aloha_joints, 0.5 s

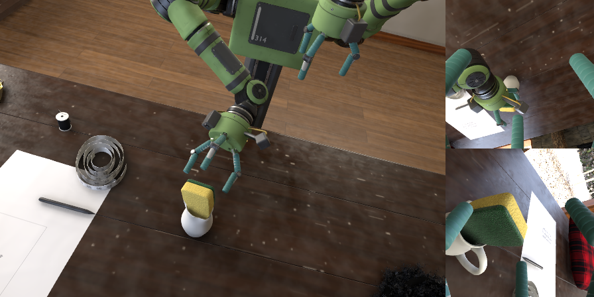R joints 112 13 -126 97 -144 78 29, 663 -91 179, 91 -25 -34, 32 -9 94, 98. L joints 143 15 -118 72 141 -99 48, 454 77 364, 0 0 -100, 0 100 0, 102. Torso joints 619. Camera 1067 -61 730, -67 -1 -74, -19 97 16
[2.503, 0.263, -2.053, 1.257, 2.458, -1.723, 0.838, 1.00, 1.947, 0.225, -2.194, 1.697, -2.517, 1.355, 0.503, 0.96, 0.619]

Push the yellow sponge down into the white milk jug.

[2.503, 0.263, -2.053, 1.260, 2.457, -1.721, 0.839, 1.00, 1.993, 0.263, -2.027, 1.410, -1.941, 1.184, -0.040, 0.29, 0.620]
